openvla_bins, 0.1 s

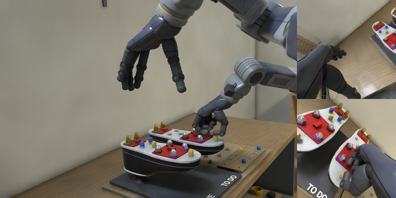R 192 119 969, 6 98 21, -86 -5 51, 8, tips 16 31 101, 17 66 108, 7 43 74, -10 40 66, -22 39 60. L 16 -28 624, 6 98 20, 77 8 -64, 96, tips 15 12 123, 21 -106 124, 4 -106 125, -13 -107 122, -28 -104 102. Base. Camera 482, -6 -98 -20

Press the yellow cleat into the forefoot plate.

128 128 128 128 128 128 36 128 128 128 128 128 128 128 128 128 128 128 128 128 128 128 128 128 128 128 128 128 255 128 128 128 128 128 128 128 128 128 128 128 128 128 128 128 128 128 128
